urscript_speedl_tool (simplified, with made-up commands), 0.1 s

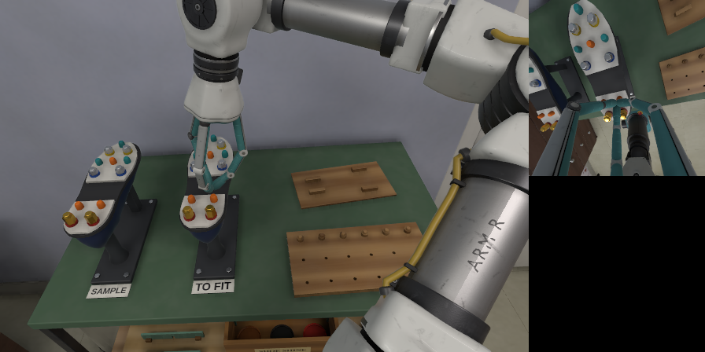R -117 387 413, -20 98 -3, 68 11 -73, 0, tips 0 -6 199, 4 2 200, -5 2 200. Base. Camera 590, -4 67 74, 100 6 0

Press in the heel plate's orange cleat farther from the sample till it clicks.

speedl(in_tool([-0.001, 0.002, 0.026, -0.23, 0.32, 0.00]), a=5)
rq_move(255)
set_thumb([0.000, 0.000, 0.000])
set_index([0.000, 0.000, 0.000])
set_middle([0.000, 0.000, 0.000])
set_base([0.000, 0.000, 0.00])
